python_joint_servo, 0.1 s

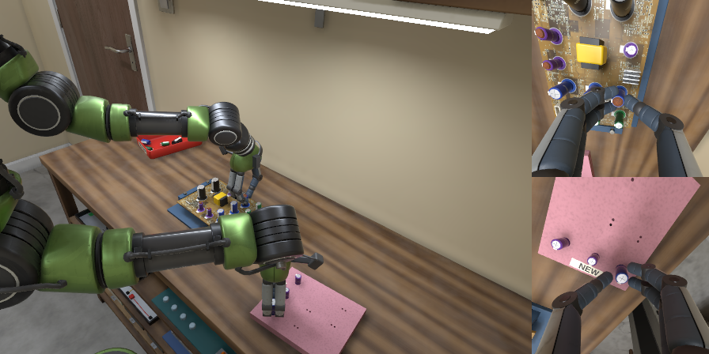R joints 33 -13 101 36 -78 102, 376 -345 828, -4 -4 -100, -76 -65 5, 20, tips 0 -19 146, 12 18 147, -12 18 147. L joints -36 23 61 -26 -55 -134, 561 -79 847, -5 0 -100, 100 2 -5, 6, tips 0 12 144, 12 -11 147, -12 -11 146. Torso joints 737. Base. Camera 38 -633 1415, 61 56 -56, 68 -73 1
right.servo_j([0.572, -0.219, 1.758, 0.627, -1.366, 1.785])
right.gripper.move(0.020)
right.move_thumb(0.000, -0.019, 0.146)
right.move_index(0.012, 0.018, 0.147)
right.move_middle(-0.012, 0.018, 0.147)
left.servo_j([-0.620, 0.396, 1.069, -0.450, -0.969, -2.343])
left.gripper.move(0.006)
left.move_thumb(0.000, 0.012, 0.144)
left.move_index(0.012, -0.011, 0.147)
left.move_middle(-0.012, -0.011, 0.146)
torso.move(0.737)
base.move(0.000, 0.000, 0.000)

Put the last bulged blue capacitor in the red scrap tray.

right.servo_j([0.573, -0.221, 1.754, 0.628, -1.362, 1.781])
left.servo_j([-0.620, 0.388, 1.115, -0.440, -0.999, -2.362])
left.gripper.move(0.000)
left.move_thumb(0.000, -0.013, 0.130)
left.move_index(0.012, 0.010, 0.136)
left.move_middle(-0.012, 0.011, 0.135)
